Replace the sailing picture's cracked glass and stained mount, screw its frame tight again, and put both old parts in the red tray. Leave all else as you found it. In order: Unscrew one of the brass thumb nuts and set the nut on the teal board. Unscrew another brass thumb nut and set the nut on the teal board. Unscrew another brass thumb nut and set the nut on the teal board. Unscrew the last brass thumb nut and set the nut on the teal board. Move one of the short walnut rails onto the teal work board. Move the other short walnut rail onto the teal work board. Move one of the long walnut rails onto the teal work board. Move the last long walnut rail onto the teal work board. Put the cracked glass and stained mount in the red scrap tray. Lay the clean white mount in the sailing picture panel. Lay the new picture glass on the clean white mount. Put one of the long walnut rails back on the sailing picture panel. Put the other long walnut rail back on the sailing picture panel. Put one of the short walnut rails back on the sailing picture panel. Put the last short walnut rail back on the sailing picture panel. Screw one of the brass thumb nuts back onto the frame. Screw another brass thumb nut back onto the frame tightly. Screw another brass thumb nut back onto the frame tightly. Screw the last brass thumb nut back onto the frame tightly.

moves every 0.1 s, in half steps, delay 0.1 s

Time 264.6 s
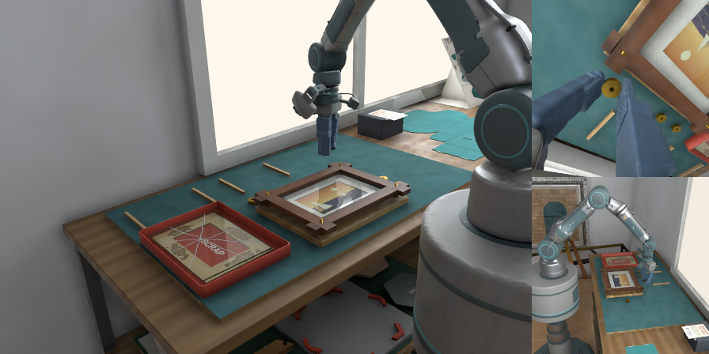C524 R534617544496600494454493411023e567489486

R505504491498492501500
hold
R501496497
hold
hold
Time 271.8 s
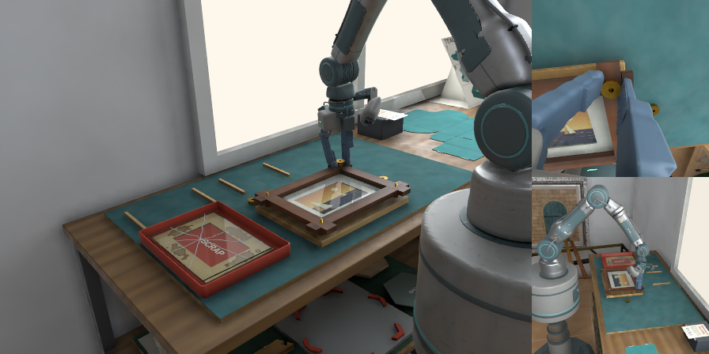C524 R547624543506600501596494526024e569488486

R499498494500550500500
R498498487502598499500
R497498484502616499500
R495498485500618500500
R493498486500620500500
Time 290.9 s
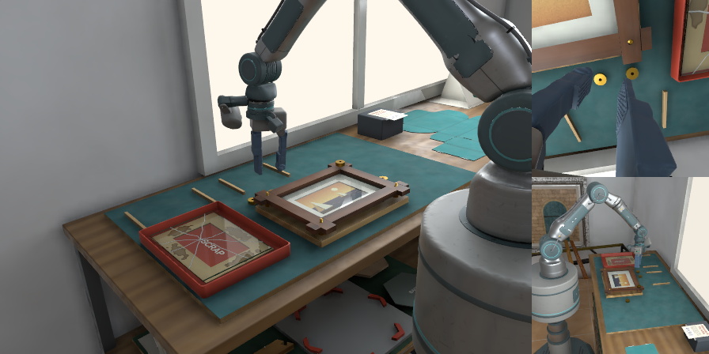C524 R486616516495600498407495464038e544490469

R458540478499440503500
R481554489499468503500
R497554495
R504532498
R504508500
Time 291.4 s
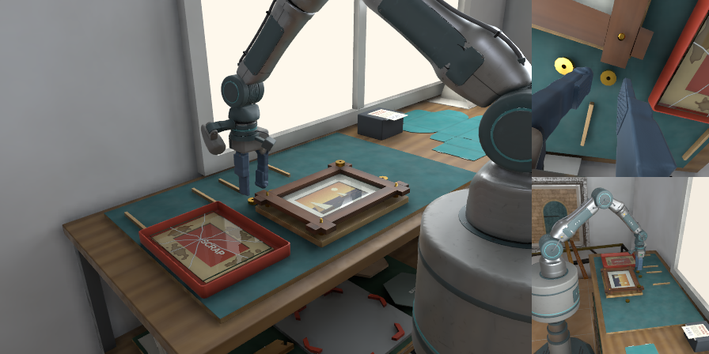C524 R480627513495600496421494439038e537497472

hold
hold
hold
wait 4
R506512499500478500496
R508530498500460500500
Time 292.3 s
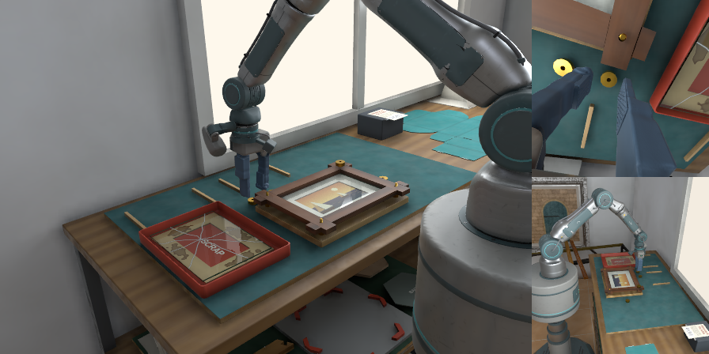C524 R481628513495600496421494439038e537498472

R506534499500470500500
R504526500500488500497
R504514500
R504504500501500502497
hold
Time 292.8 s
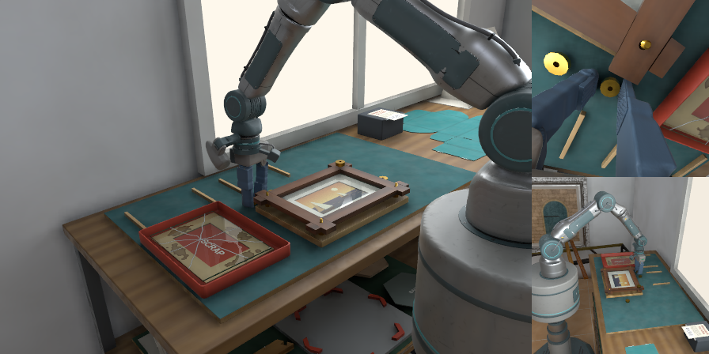C524 R482635513496600495435494424031e534502475

R504498500500502500489
hold
R503498501500500500500
hold
R502498499500500500493
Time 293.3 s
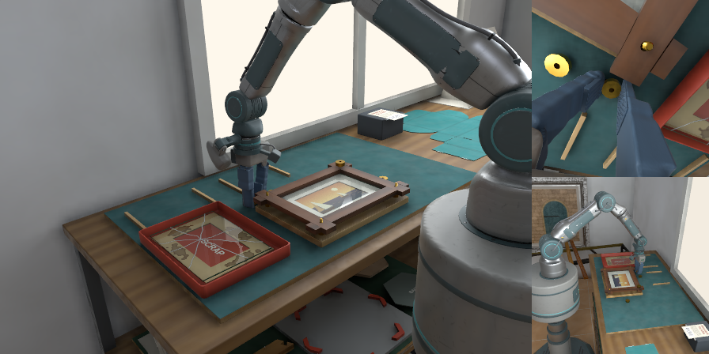C524 R482635513496600495434494425023e534502475

hold
hold
R502482499
R502464499
R502434499
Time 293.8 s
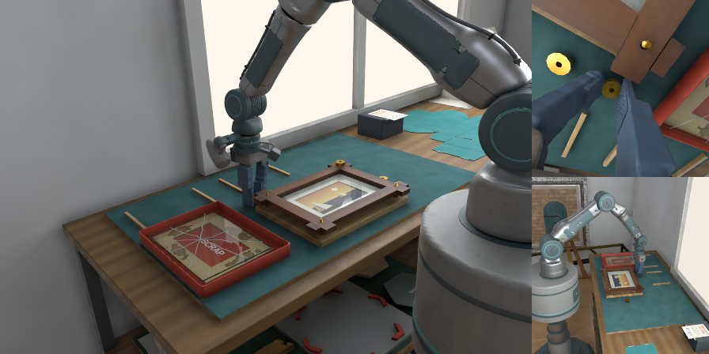C524 R482633513496600495434494425023e535502474

R503416496500496500500
R507422486500478500500
R509444472498456501500
R512470455496426502500
R517490443496406500500
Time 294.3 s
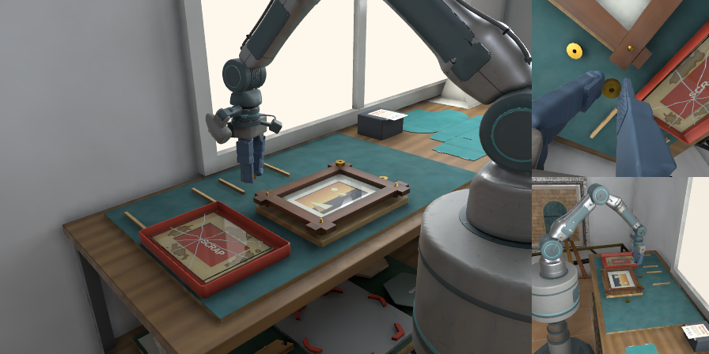C524 R483617509496600494454493411023e541491468

R517506448496414500500
R512514461497434499500
R508510479498464501500
hold
R504496498
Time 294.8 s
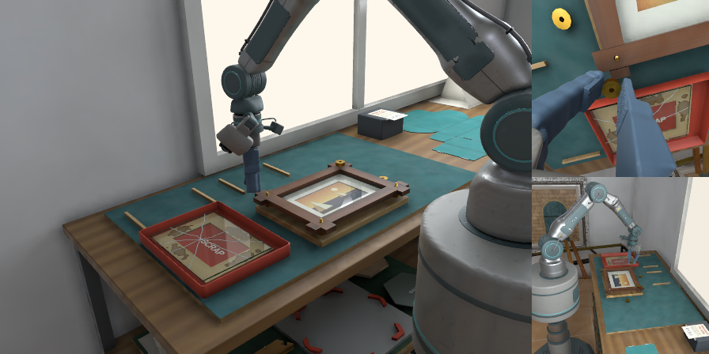C524 R485619499501600491511491401023e540489464

hold
R504498500500500500500
R519500502
R535504503
R542504504
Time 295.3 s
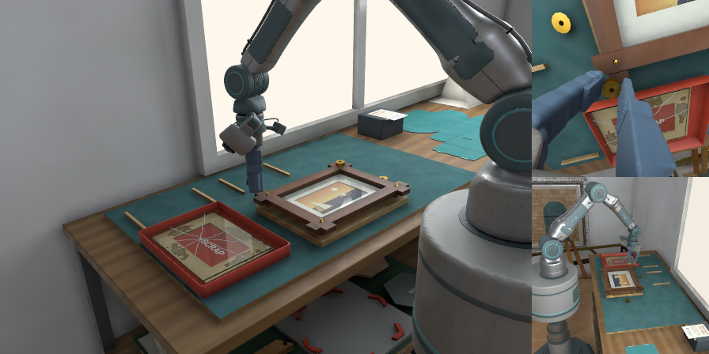C524 R488619499501600491511491401023e541489464

R537504504
R523506502
R511506499
R504504498
R502504499
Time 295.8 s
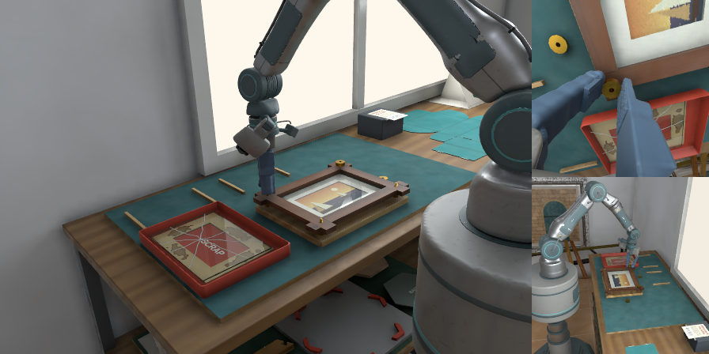C524 R494621500501600491511491401023e543488466

R502508499
R502508499
R502504499
hold
hold
R497500499500550500500
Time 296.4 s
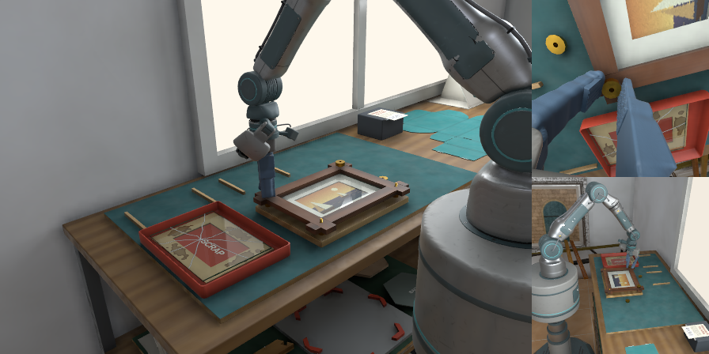C524 R494623500501600491511491401023e543489466

R491500500502598499500
R490500502502618499500
R491500504501620502500
R492500506501620502500
R495500509502618499500
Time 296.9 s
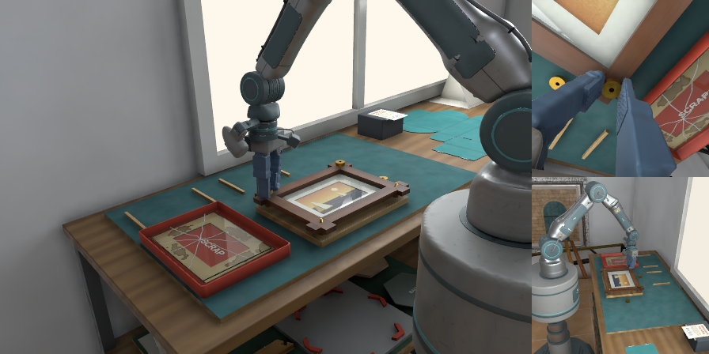C524 R492623501494600493437491423023e543488466

R496500511502618499500
R499500512502618499500
R502500513502620499500
R505500511502620499500
R507500510500618500500
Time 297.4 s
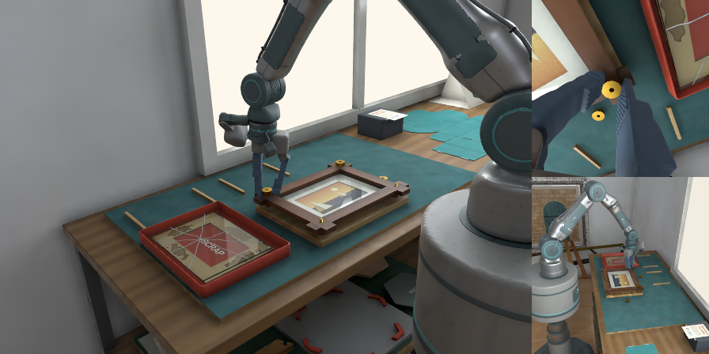C524 R490623504493600502403493523023e543487465

R509500509500618500500
R512500507500620500500
R513500505500620500500
R514500502499618498500
R513500500499610498510
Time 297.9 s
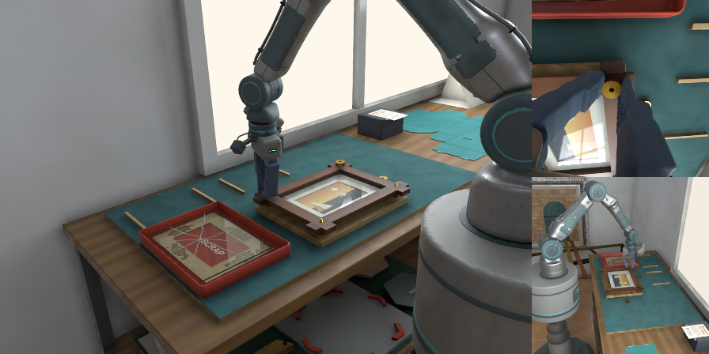C524 R493624506498600507478493597023e542488464

R511500499500570500509
R507498501500526500500
hold
R503496501500492500500
R496496502500450500500
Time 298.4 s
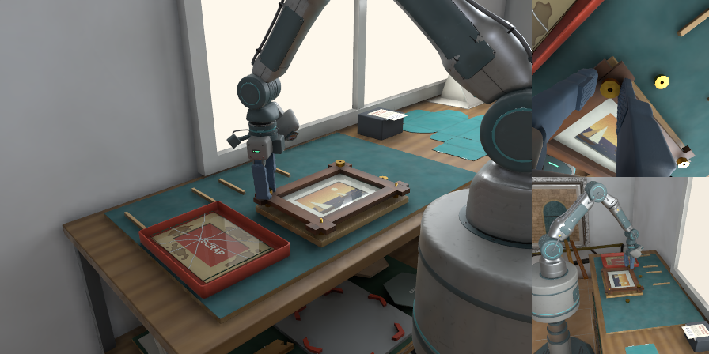C524 R494624507502600506531494595032e542488465

R491496500500406500500
R488496497500386500500
R488498494500382500500
R489498492498382501500
R492498488498382501500
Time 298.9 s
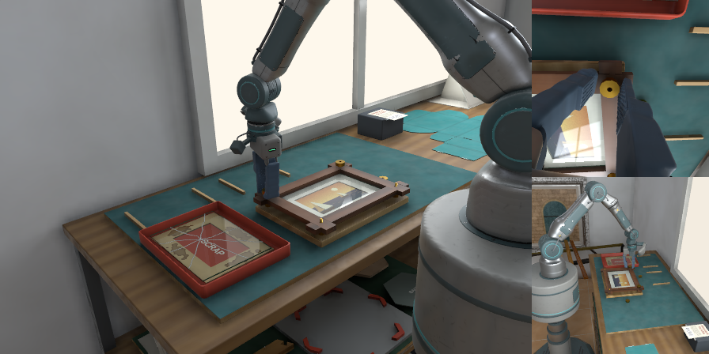C524 R492624506498600506453494588032e542488465

R494498487499382503500
R498498486501382502500
R499496485500382500500
R503496483498382501500
R507498486498382501500
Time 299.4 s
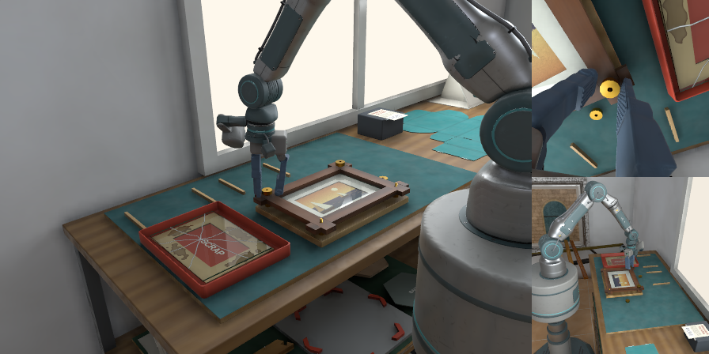C524 R490624503494600501400494497032e542488465

R511498486500382500500
R512498488500382500500
R515496489498382501500
R517496494498382501500
R517498499500382500500
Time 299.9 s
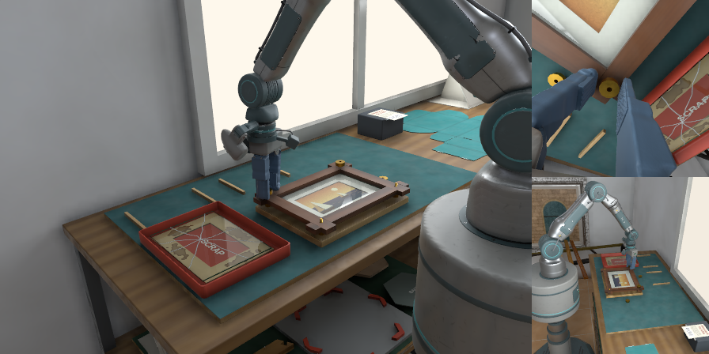C524 R492624500497600495458494409032e543488465

R518498500499382498500
R516498501499382498500
R516498506500382500500
R515498508500382500500
R512498512499384498500
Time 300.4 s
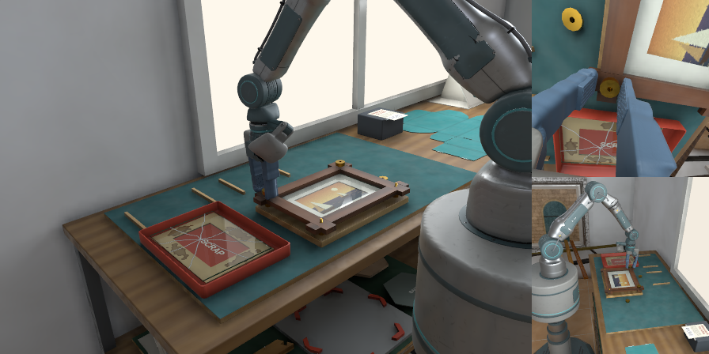C524 R496624501504600496571494430032e542488465

R508498512499384498500
R504498514500382500500
R502496514500382500500
R500496513500382500500
R496498511500390500496
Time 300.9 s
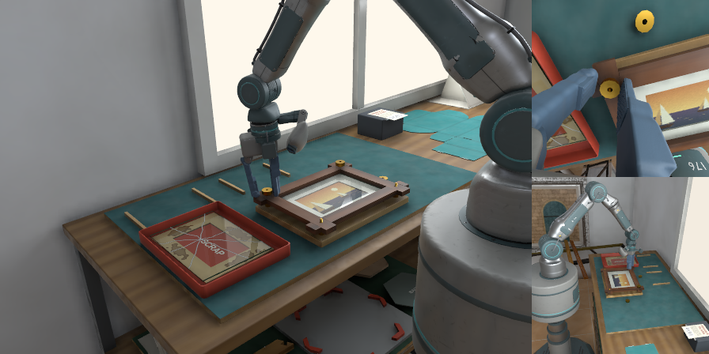C524 R497624504506600501598494521032e542488465

R496498506500432500500
R498498501500476500485
hold
R501498497
hold
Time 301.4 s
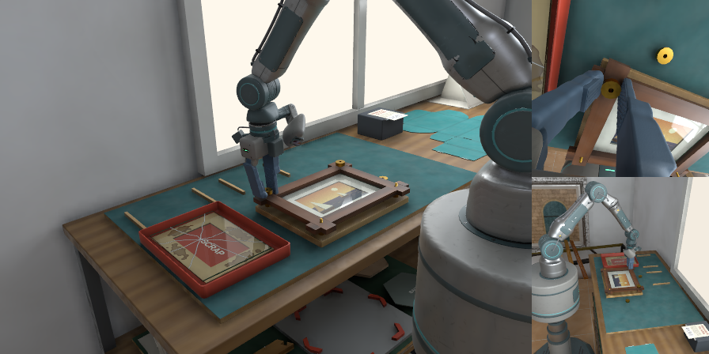C524 R496624505505600504573494568024e542488465

hold
R504498498500500500490
hold
hold
R506498493500550500500
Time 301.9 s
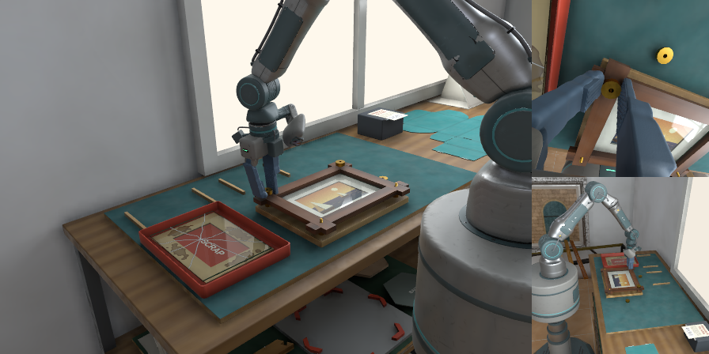C524 R496624505505600504574494567024e542488465

R507498488500598500500
R507498486500616500500
R505498487501618502500
R500498487500618500500
R498498487500618500500
